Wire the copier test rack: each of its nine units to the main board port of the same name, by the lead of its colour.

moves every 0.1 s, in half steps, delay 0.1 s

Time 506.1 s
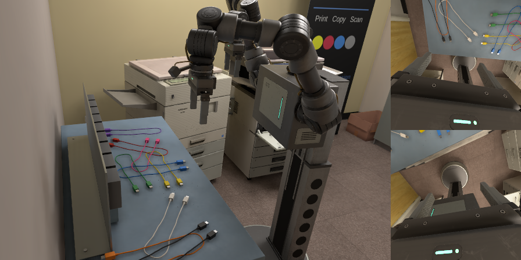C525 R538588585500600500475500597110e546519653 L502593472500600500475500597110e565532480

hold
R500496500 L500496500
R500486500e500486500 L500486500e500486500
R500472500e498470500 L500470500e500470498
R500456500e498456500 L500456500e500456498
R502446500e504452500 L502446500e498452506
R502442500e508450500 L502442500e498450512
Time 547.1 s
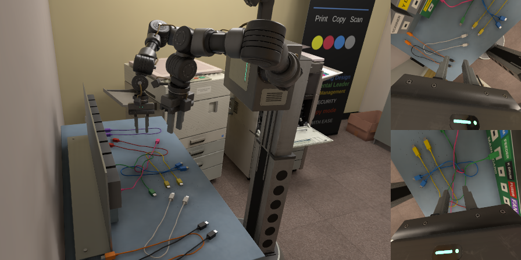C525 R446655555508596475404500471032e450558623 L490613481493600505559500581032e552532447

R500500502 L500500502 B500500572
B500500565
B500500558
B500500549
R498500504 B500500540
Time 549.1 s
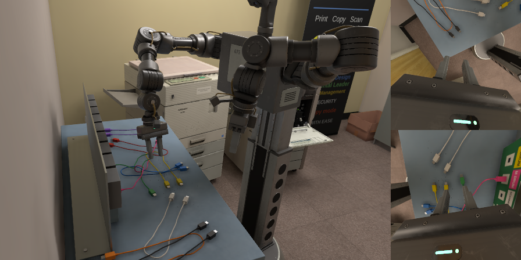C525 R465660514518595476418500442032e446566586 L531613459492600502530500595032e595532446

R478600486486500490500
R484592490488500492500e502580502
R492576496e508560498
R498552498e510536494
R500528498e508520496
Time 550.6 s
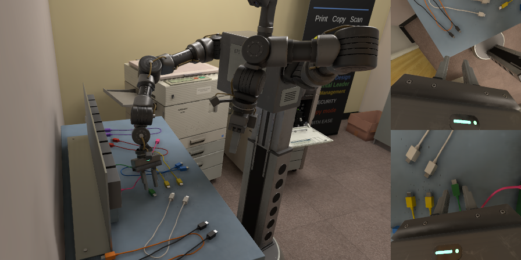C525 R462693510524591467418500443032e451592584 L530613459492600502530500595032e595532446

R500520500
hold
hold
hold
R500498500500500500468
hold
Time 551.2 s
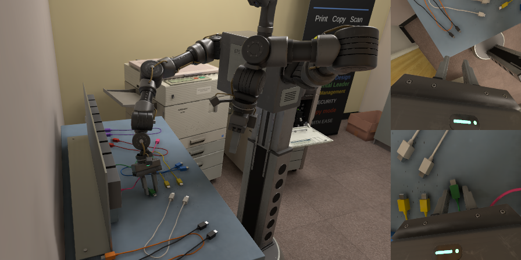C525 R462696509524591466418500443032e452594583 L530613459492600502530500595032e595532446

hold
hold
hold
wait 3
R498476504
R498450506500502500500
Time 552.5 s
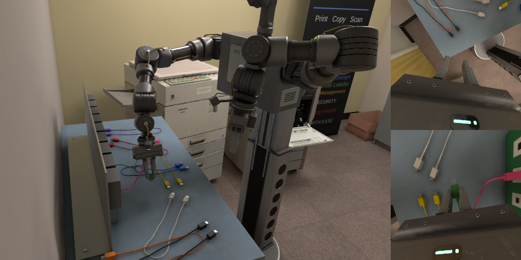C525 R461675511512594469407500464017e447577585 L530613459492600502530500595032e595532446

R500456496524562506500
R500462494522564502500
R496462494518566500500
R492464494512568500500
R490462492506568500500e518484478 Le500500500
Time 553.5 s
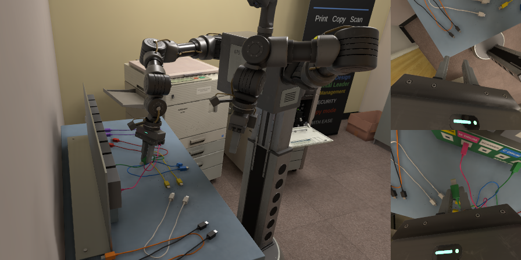C525 R455656506482597482428500570017e455569575 L530613459492600502530500595032e595532446

R462474481486558518500
R448486473488552518500
R437500469492544516500
R440512473494526510500
R452516479
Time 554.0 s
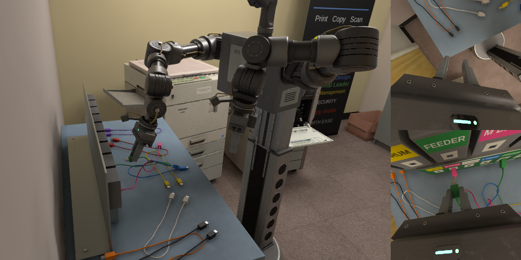C525 R442654500463592485462500592017e462571567 L531613459492600502530500595032e595532446

R472512488498502502500
hold
R500500500
hold
hold
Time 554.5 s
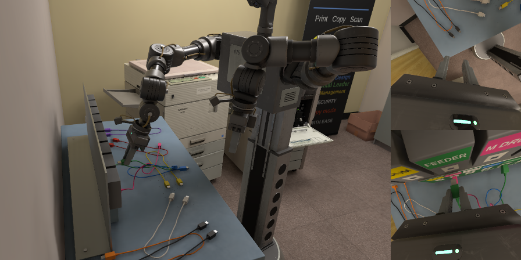C525 R439655499462591485463500593017e463573566 L530613459492600502530500595032e595532446

hold
hold
R484498494
R470496488
R468496489
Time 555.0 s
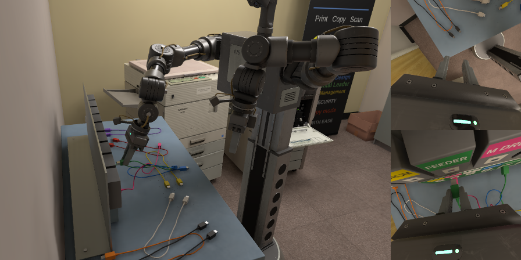C525 R437655498462591485463500593017e463573566 L530613459492600502530500595032e595532446

R476498490
R480498492500498502500
R480498492
R474500490498500504500
R474500488498500506500
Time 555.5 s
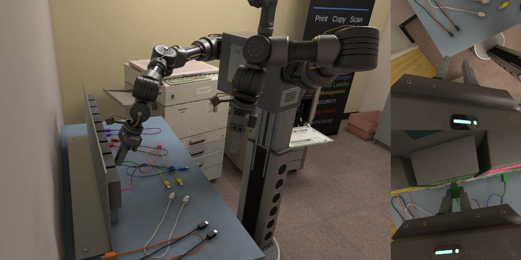C525 R432655496462591485462500593017e466574563 L531613459492600502530500595032e595532446

R476500490
hold
hold
hold
R492500498498500500500
R500500500500500498500
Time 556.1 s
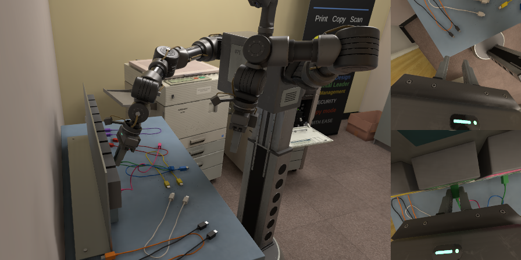C525 R431655495461591485462499593017e467574563 L531613459492600502530500595032e595532446

R502500502
hold
R502500502
hold
hold
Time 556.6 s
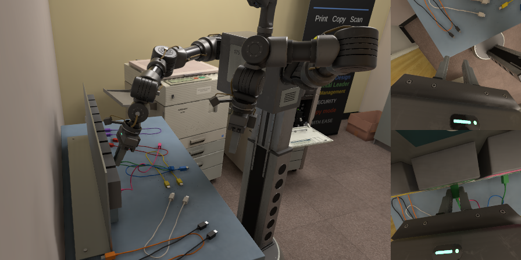C525 R431655495462591485462499592017e466574563 L530613459492600502530500595032e595532446

R502500502500502500515
hold
hold
hold
hold
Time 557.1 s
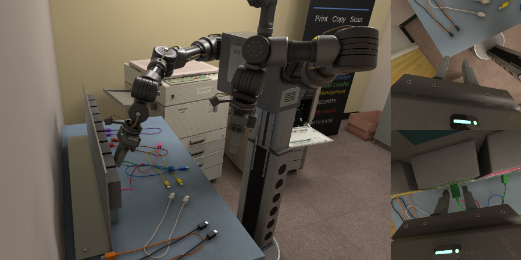C525 R431655496461591485463499593032e466574563 L531613459492600502530500595032e595532446

hold
R508488502 L494504510500508500500
R520468508500498498500 L486512528500520502500
R534448523500488498500e453470541 L475520554502538502500
R543440545500470500500 L463528577502554502500
R541446563500452500500 L454536593502566504500
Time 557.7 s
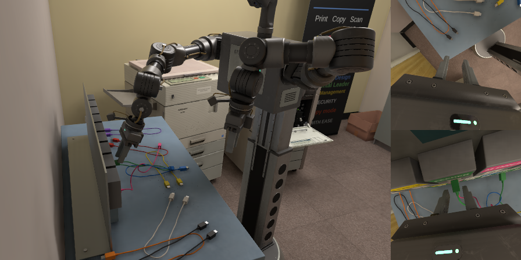C525 R436648498463591483458499591032e458569571 L527616466492600505547500588032e588533446

R531464574500436498500 L450538601502572504500
R527480578502428498500 L450540603504574504500e412510521
R525486576502424498500 L450540601504574504500e406510530
R525490574502424498500 L454538595504570502500e409514531
R525488576502424498500 L457536589504566502500e411518535
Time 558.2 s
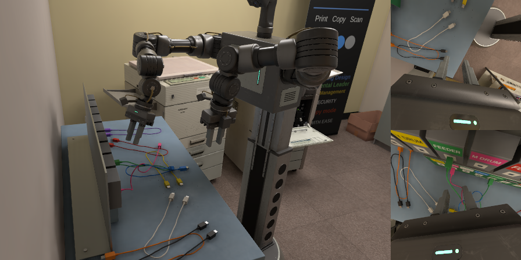C525 R443640516477591466416499554032e440564598 L515626490494599512590500545032e566536452

R523486580502424498500 L463530577504558502500e423516535
R519482584502424498500 L471524560504544502500e442512529
R510478592502424498500 L483514536502526500500
R500470602502424500500 L494506516
R486460610504430500500
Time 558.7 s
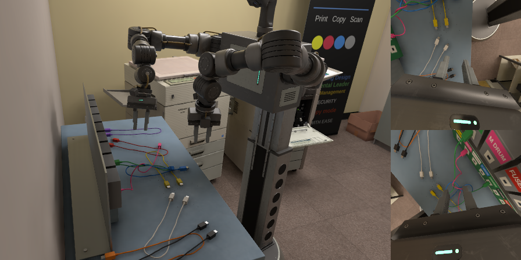C525 R447636537502592461400499493032e432562625 L507632506499599516600500507032e552539459

R468450617504440500500e500458608
R450444615504454500500
R438444609504470500500
R430442603506480500500
R430444593506486500500
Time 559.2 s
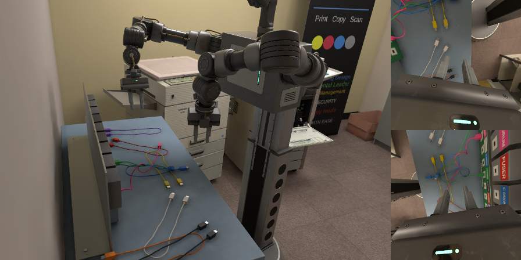C525 R437623564516593467411499454032e434553649 L508632506499599516600500507032e553539459

R439452577504488500500e517456546
R455464559502492502500e517456532
R473478536502494502500e512464518
R488490518
hold
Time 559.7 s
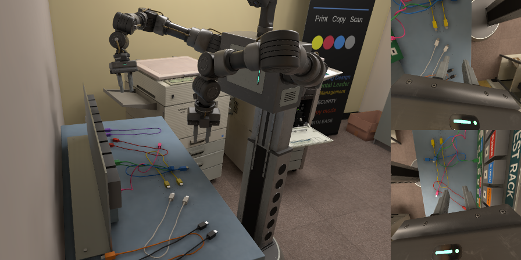C525 R425613580518594471415500447032e437544657 L508632506499599516600500507032e553539459

R498500500
hold
B500500499
B500500492
B500500479
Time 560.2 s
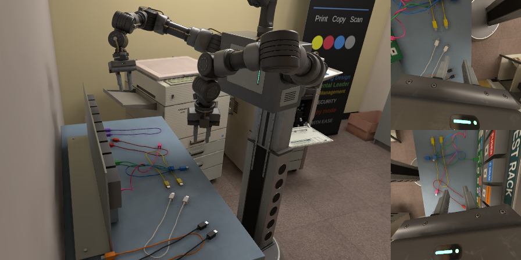C525 R425613580518594471415500447032e437544658 L507632506499599516600500507032e552539459

R500500504 B500500463
B500500449
L496498506500502500500 B500500438
R498500506 B500500430
B500500424
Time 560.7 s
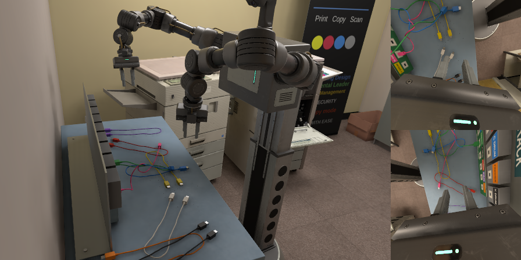C525 R424613605513594469408500461032e451544683 L494632518502599516600500490032e527539466

R502500502 B500500423
L502500500 B500500425
B500500429
B500500439
B500500450
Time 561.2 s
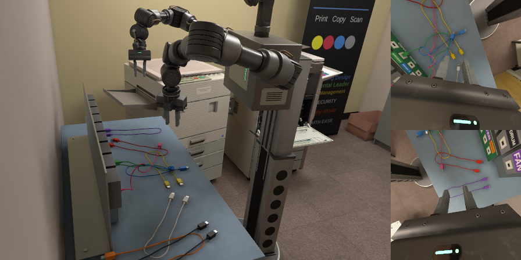C525 R433613646504594466401500487032e478545713 L477632544506599515593500464032e496539484

R500498494 B500500462
L502500494 B500500478
hold
R500498494
L500500496
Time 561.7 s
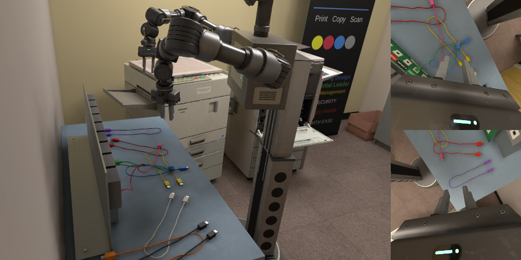C525 R438613659501594466400500496032e487545720 L472632554507599514590500456032e488539490

R500500498
L500500502500498500500
hold
hold
hold
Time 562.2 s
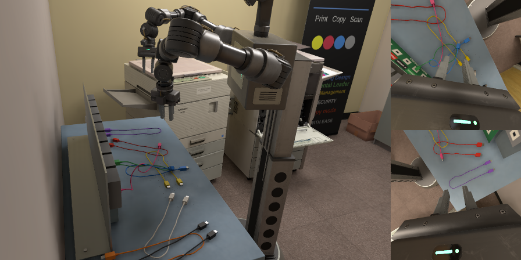C525 R438613659501594466400500496032e487545720 L472632553507599514590500457032e488539490

hold
L500526498498500494500
L502556500494500486500
L502592500488500476500
L500614500486500470500
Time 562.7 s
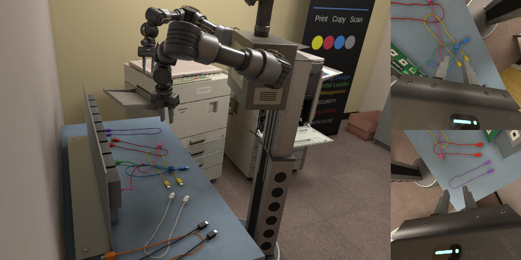C525 R438613658501594466400500496032e487544720 L473639553513598512590493457032e484546495

L500630498483500468500e455594579
L500634498483500468500e461600589
L502626498486500472500e469598587
L504618498490500476500
L502594498494500486500
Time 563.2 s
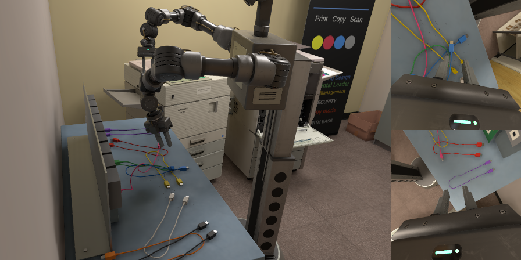C525 R438613659501594466400500496032e487545720 L473671553539592499584464460032e475571515

L500566498e498564526
L500534498e500540504
L500512498
hold
L500498500498500500500
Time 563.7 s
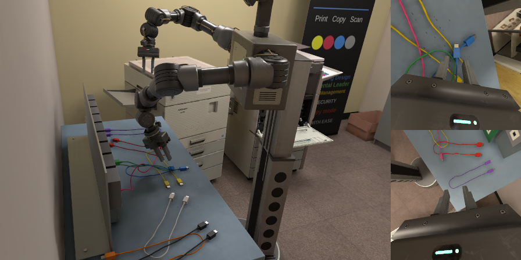C525 R438613659501594466400500496032e487545719 L473683553543590498582460460032e476580518

hold
L500500500
hold
L508506504500504500496
L518516512500508500500
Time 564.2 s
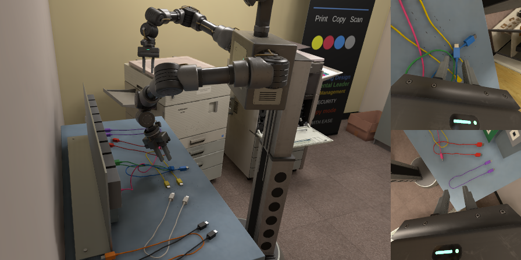C525 R438613659501594466400500496032e487545719 L473683553543590497582459460032e476580519

L526528518500510502500
L526536516498508502500
L524538508
L520538498500502500500
L510528488e504528492
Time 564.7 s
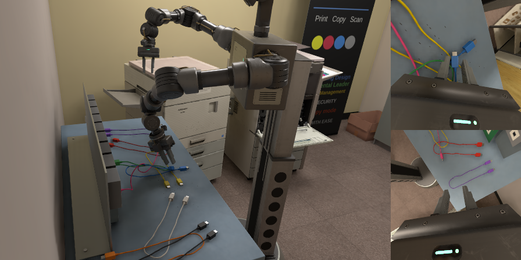C525 R438613659501594466400500496032e487545719 L479690556542590493580459456028e476586522

L500516480e504522486
L492506482e504514486
hold
L500500498
hold
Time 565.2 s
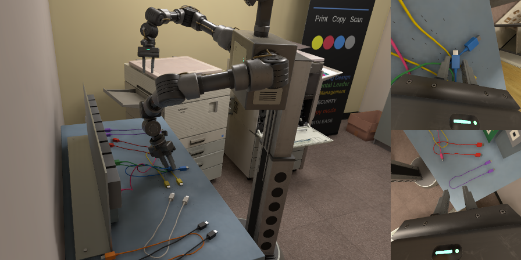C525 R438613659501594466400500496032e487545720 L479694552542590494580460455028e477589520

L500500500500500500472
hold
hold
hold
hold
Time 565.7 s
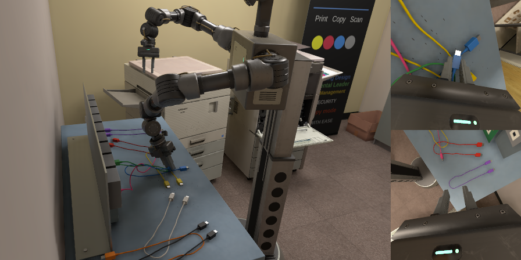C525 R438613659501594466400500496032e487545720 L479694552542590494580460455017e477589520

hold
L490476502
L480452504
L466426505500492504500
L462414503500482506500
L458406495502464512500
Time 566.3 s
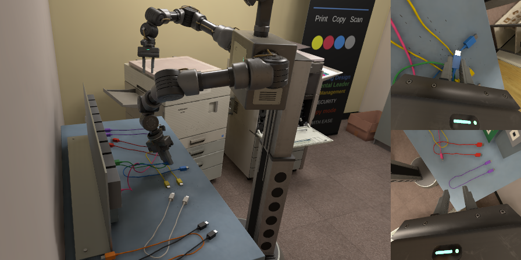C525 R438613659501594466400500496032e487545720 L475686553541591494581460457017e476584519

L458408487504450516500
L462422479502438520500
L466432477500436522500e524460406
L470440478496434522500e527464422
L470444480494434522500
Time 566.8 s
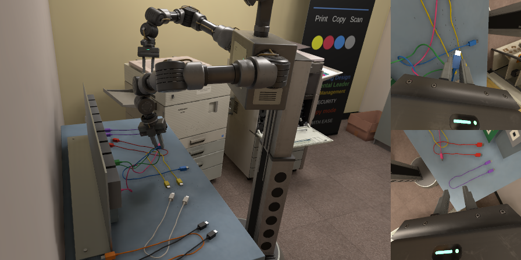C525 R438613658501594466400500496032e487545720 L465665550526596510596474495017e479571498

L470454480494432520500
L470464478496434518500
L470476476498432516500
L468486477498432516500
L470500476500432516500
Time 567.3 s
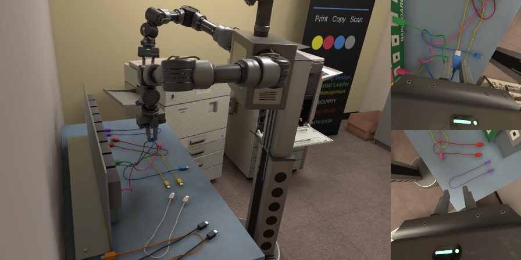C525 R438613659501594466400500496032e487544720 L456654544500599515583492556017e486566483

L470510478502432518500e514514476
L470522478504432518500e512520478
L470532478506432520500
L472544476506434522500
L472554476506434526500
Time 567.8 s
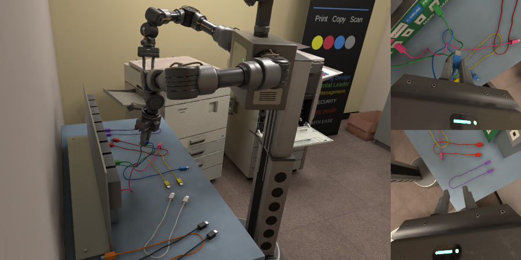C525 R438613659501594466400500496032e487545720 L449658538476597511539499592017e489573478

L470560478504436528500
L470564478502436528500
L466564477498438528500e487554538
L458566475496440526500e489568546
L444564473496450522500e501586540
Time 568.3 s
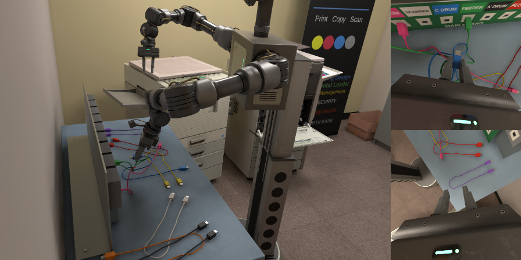C525 R438613659501594466400500496032e487544720 L441673533453588493484500599017e488588484

L436562471496462516500e512594530
L440546471496480510500e516572518
L454530479
L474514488498500502500
hold
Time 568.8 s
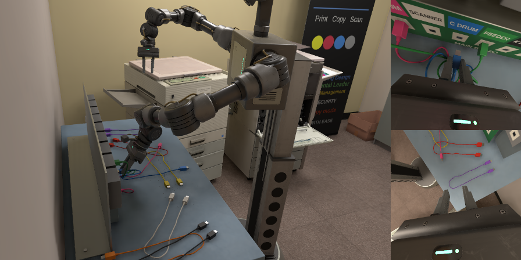C525 R438613658501594466400500496032e487544720 L427685526448583479462499593017e490602489

L500500502500500500500
hold
hold
hold
L486498490
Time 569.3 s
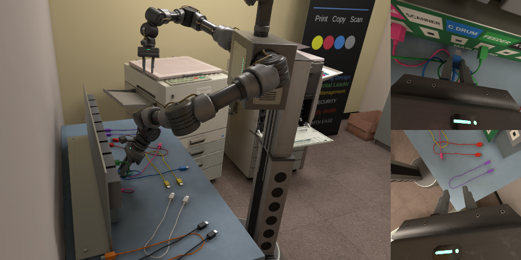C525 R438613659501594466400500496032e487544720 L427685527448583479462500593017e490603489

L472496482
L468496483
L476498488
L480500492
L480500490
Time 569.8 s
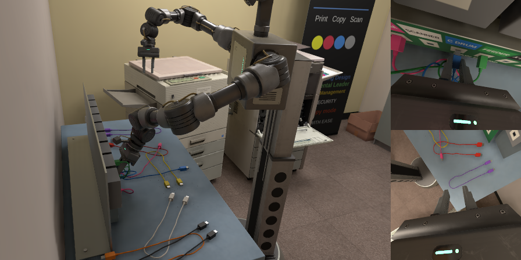C525 R438613659501594466400500496032e487544720 L421685524448583479462500593017e489601489

L474500488498500502500
L472500486498500504500
L472500486498498506500
hold
hold
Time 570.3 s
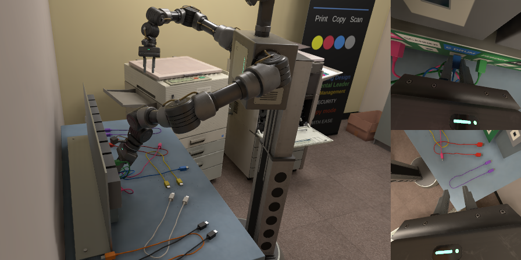C525 R439613659501594466400499496032e487544720 L419685523448583479463500593017e489601490

L482500490
L490500494500498502500
L498500498500498500500
L500502498
hold
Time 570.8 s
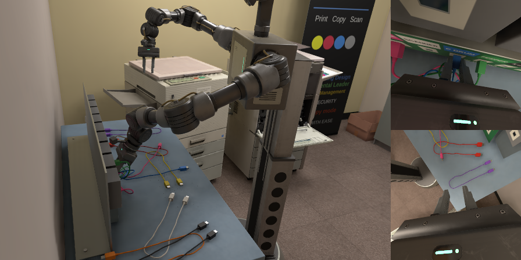C525 R438613659501594466400500496032e486544720 L419685523449583479462500593017e489601489

hold
L502502500
L504502500
hold
hold
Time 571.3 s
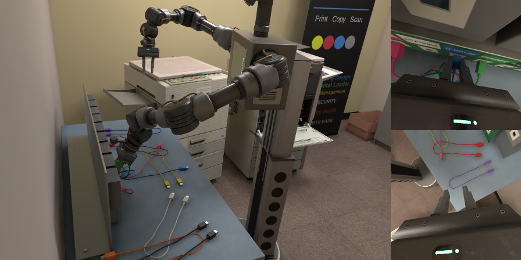C525 R438613659501594466400500496032e487544720 L419685523448583479462500593017e489601489

hold
L502498500500500500500
hold
hold
hold
hold
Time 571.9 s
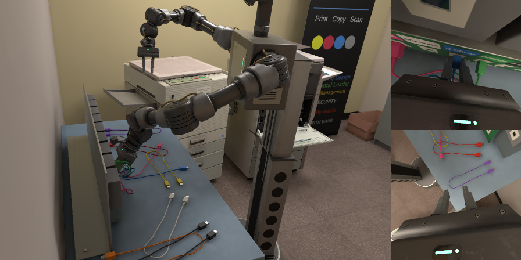C525 R438613659501594466400500496032e487544720 L419685523448583479463500593017e489602489

hold
hold
hold
L502498500500500500515
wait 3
R498502496500504500500 L504496502
R490514484504514500500 L516484508
